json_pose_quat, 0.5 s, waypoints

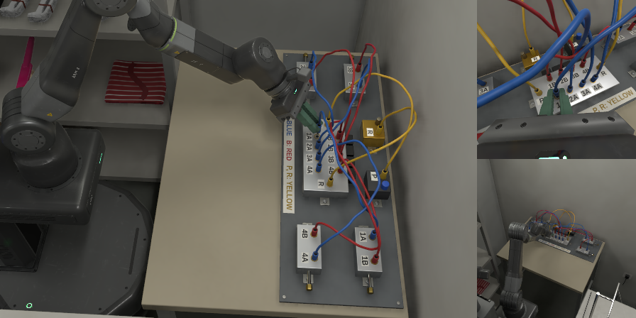R 725 47 876, 66 -25 -71, -35 -94 0, 11. Base. Camera 584 -811 1948, -3 57 -82, 100 5 0
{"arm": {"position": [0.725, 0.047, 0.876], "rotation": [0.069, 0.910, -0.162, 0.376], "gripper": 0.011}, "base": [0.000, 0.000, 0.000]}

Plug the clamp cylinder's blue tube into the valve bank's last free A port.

{"arm": {"position": [0.725, 0.046, 0.867], "gripper": 0.000}}
